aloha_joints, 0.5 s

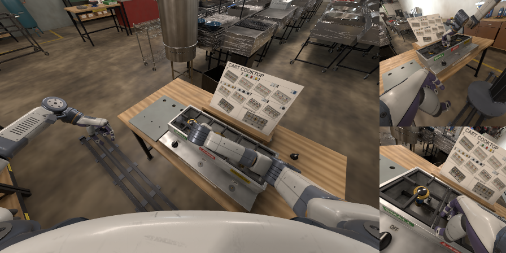R joints 36 19 -63 109 4 -103 100, 507 -51 945, 11 17 -98, 81 -59 -1, 16, tips 15 25 124, 15 69 125, 7 44 74, -10 41 65, -22 39 59. L joints 39 67 -45 77 120 -87 -53, 442 389 1012, -44 -24 -87, -47 88 0, 17, tips 15 -24 124, 15 -69 126, 6 -43 74, -10 -40 66, -21 -39 60. Torso joints 818. Base. Head 0 52. Camera 125 0 1523, 62 0 -79, 0 -100 0
[0.688, 1.178, -0.784, 1.348, 2.097, -1.511, -0.918, 0.18, 0.015, -0.024, 0.124, 0.015, -0.069, 0.126, 0.006, -0.043, 0.074, -0.010, -0.040, 0.066, -0.021, -0.039, 0.060, 0.637, 0.340, -1.099, 1.895, 0.061, -1.793, 1.742, 0.17, 0.015, 0.025, 0.124, 0.015, 0.069, 0.125, 0.007, 0.044, 0.074, -0.010, 0.041, 0.065, -0.022, 0.039, 0.059, 0.818, 0.000, 0.000, 0.000, -0.001, 0.907]

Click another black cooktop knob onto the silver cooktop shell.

[0.687, 1.178, -0.784, 1.348, 2.096, -1.511, -0.918, 0.19, 0.015, -0.023, 0.124, 0.015, -0.069, 0.126, 0.006, -0.043, 0.074, -0.010, -0.040, 0.066, -0.021, -0.039, 0.060, 0.603, 0.700, -1.006, 2.054, 0.244, -1.581, 1.544, 0.15, 0.015, 0.026, 0.125, 0.015, 0.068, 0.126, 0.007, 0.044, 0.074, -0.010, 0.041, 0.066, -0.022, 0.039, 0.060, 0.819, 0.000, 0.000, 0.000, -0.002, 0.907]
